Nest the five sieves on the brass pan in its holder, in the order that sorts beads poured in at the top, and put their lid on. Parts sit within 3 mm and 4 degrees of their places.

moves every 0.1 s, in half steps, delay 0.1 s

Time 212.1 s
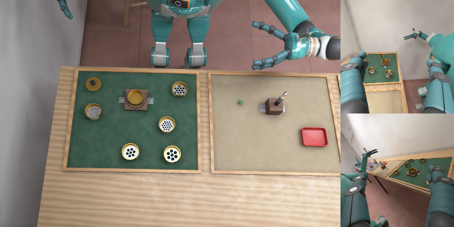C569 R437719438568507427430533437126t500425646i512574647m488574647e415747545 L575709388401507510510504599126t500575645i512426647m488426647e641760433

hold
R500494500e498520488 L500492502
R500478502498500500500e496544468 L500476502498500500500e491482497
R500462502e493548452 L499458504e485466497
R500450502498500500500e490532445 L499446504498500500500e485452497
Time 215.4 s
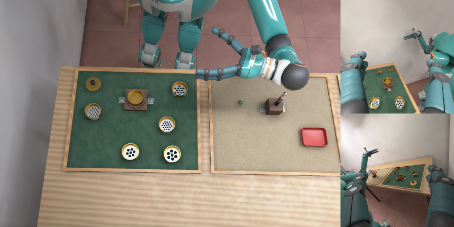C569 R413698451548507413416533457126t500425646i512574647m488574647e410755536 L534688368407507535535504593126t500575645i512426647m488426647e604735401

R500500500 L490508500499496496500t500492500i500509500m500509500
L477518496497490492500t500488500i500512500m500512500
L460528495496486487500t500489500i500511500m500511500
L446538495497484482500t500491499i500511499m500511499
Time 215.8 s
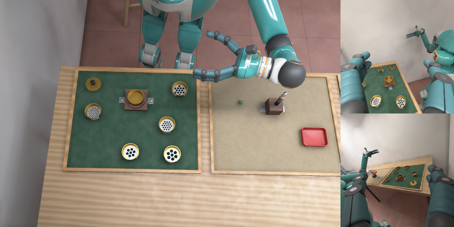C569 R413698451548507413416533457126t500425646i512574647m488574647e410755536 L531691368405511530531504595113t500566646i512436647m488436647e604736401

L432548492497482482500t500493500i500511500m500511500
L419558490497480482500t500494500i500511500m500511500
L411560490496478480500t500494500i500512500m500512500
L409558490496480480500t500493500i500505500m500505500
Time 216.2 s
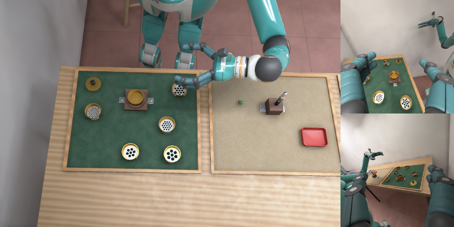C569 R413698451548507413416533457126t500425646i512574647m488574647e410755536 L515703366405525517518503598093t500558646i512448647m488448647e602738402

L409556490498480480500t500493500i500505500m500505500
L408556488498478480500t500492500i500503500m500503500
L406554488498478480500t500501500e452498482
L405554489500480480500t500492500i500511499m500511499e441496478
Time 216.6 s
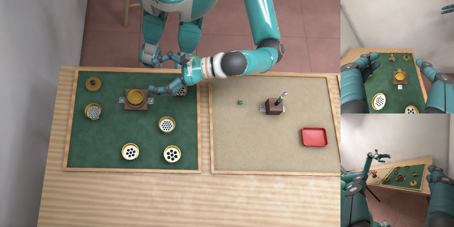C569 R413698451548507413416533457126t500425646i512574647m488574647e410755536 L495715363408539502503503600078t500549646i512454647m488454647e596738399

L405552489503480481500t500497500i500501500m500501500e437492477
L406554488502478479500t500498500i500501500m500501500e431492480
L408554488502478479500t500499499i500496500m500496500
L408560488505478481500t500499500
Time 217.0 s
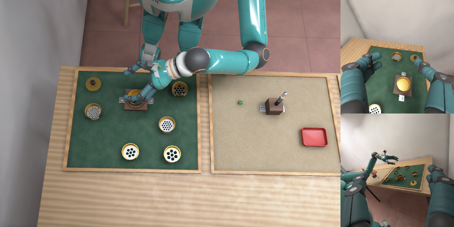C569 R413698451548507413416533457126t500425646i512574647m488574647e410755536 L474727361416553489488502599072t500547646i512458647m488458647e582737395

L413566489505480481500i500498500m500498500
L417570490505480481500
L421574490505478481500
L425574491507478481500e413498512
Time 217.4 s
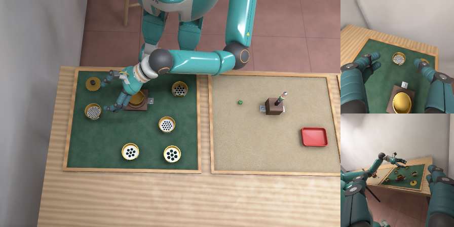C569 R413698451548508413416533457126t500425646i512574647m488574647e410755536 L455742358427565480474501596073t500545646i512456646m488456646e565735393

L433570492507480482500
L444562494507482482500
L460546495506484487500
L475532498504488491500
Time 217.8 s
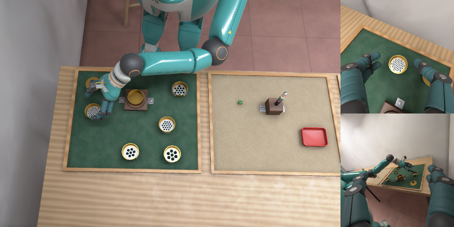C569 R413698451548507413416533457126t500425646i512574647m488574647e410755536 L442757356440575474460500592073t500545646i512456646m488456646e547734395

L489516498503492493500
L496504499
L500500500500500500500
hold
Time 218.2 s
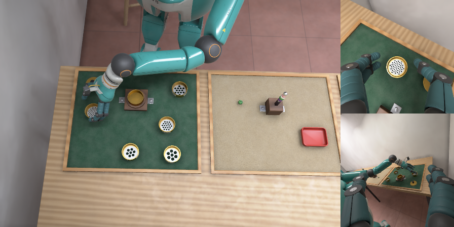C569 R413698451548507413416533457126t500425646i512574647m488574647e410755536 L439760356444578472456500590073t500545646i512456646m488456646e541732397

L502500500t500496500i500504500m500504500
L505508503t500494499i500505500m500505500
L511516506t500498500i500503500m500503500
L511524506t500492499i500507500m500507500
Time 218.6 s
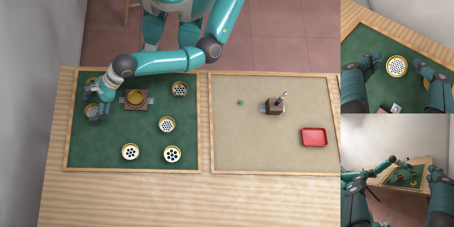C569 R413698451548507413416533457126t500425646i512574647m488574647e410755536 L440761356444578472456500590066t500542645i512459646m488459646e542733397

L509530504t500501500i500501500m500501500
L505532503t500501500
L500530500i500498500m500498500
L500522500
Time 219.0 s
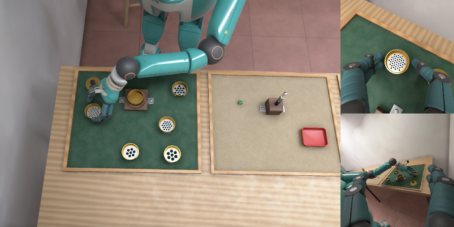C569 R413698451548507413416533457126t500425646i512574647m488574647e410755536 L442767357443578472456500590063t500541645i512461646m488461646e544736398

L500516500
hold
L500502500
hold
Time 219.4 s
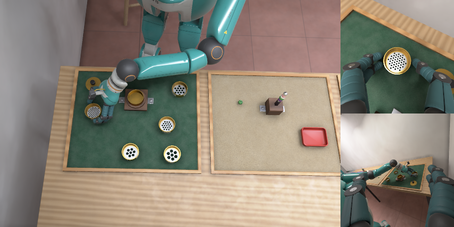C569 R413698451548507413416533457126t500425646i512574647m488574647e410755536 L442770357443578472456500590064t500542645i512460646m488460646e544737398

hold
L500502500t500495500i500505500m500505500
hold
L500502500t500495500i500505500m500505500
Lt500495500i500505500m500505500
Lt500495500i500505500m500505500
Lt500499500i500500501m500505500
